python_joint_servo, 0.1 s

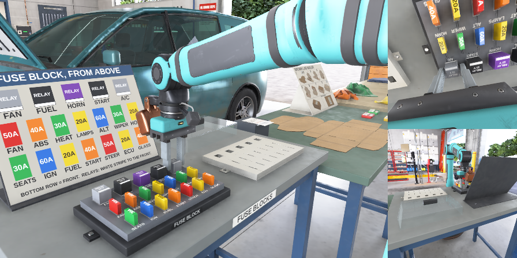R joints 22 -7 112 0 75 -11, 540 -189 57, 0 0 -100, 18 98 0, 37. Camera 123 389 354, 51 -81 -28, -85 -53 1
arm.servo_j([0.376, -0.127, 1.950, 0.002, 1.313, -0.191])
arm.gripper.move(0.037)

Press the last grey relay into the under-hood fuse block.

arm.servo_j([0.375, -0.127, 1.946, 0.002, 1.319, -0.190])
arm.gripper.move(0.042)
